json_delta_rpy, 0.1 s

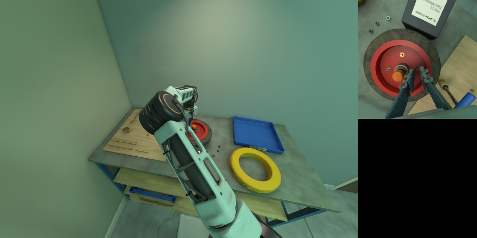R 569 203 1011, 0 0 -100, -72 69 -1, 18. Base. Camera 3 151 1593, 74 14 -65, 19 -98 0

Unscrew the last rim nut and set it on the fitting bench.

{"arm": {"position": {"x": 0.2, "y": 0.1, "z": -6.4}}}
